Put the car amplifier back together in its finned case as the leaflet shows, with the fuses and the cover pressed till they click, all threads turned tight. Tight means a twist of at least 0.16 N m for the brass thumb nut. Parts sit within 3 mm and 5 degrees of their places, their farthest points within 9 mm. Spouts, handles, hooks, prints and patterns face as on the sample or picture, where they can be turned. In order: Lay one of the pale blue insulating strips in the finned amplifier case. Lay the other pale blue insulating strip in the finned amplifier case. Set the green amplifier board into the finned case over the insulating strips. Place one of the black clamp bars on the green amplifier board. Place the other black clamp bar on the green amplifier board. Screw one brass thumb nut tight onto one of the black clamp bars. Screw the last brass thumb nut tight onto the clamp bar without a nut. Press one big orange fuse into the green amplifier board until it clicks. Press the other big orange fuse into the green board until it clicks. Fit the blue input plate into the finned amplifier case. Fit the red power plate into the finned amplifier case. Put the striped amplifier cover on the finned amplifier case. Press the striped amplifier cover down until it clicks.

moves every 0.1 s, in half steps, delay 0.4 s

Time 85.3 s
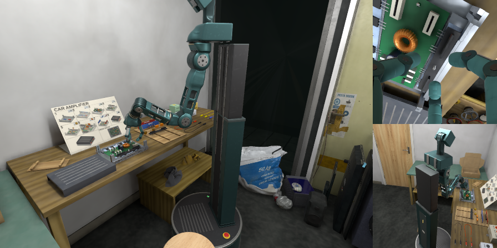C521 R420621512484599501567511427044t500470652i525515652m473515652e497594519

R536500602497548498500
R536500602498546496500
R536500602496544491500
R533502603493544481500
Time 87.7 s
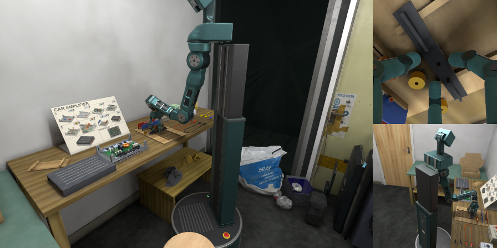C521 R445636583500600500475500403043t500470652i525515652m474515652e497594536

Rt500505500i501500500m499501500
Rt500501500i499499500m500500501
Rt500502499i493496498m504498499
Rt500503498i492495497m505497498
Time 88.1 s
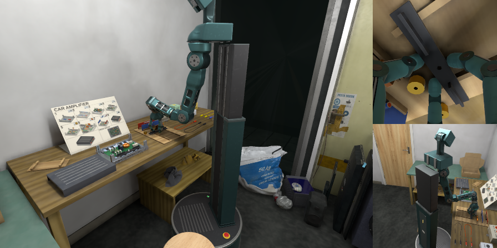C521 R445638583499600500474500403033t500476653i523513652m479512652e497594536

Rt500504498m506497498
Ri493496498
Rm504498499
Rm504499499
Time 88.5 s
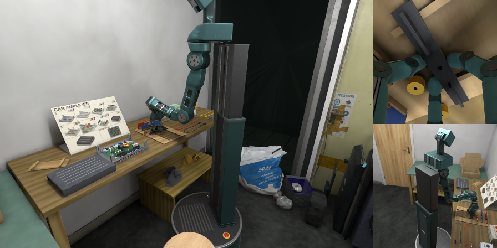C521 R445638583500600500475500403030t500479652i523513652m480511652e497594536

R500496500m504499499
R500478500
R497454498502500501500m504499498
R486436484506498509500m504500498
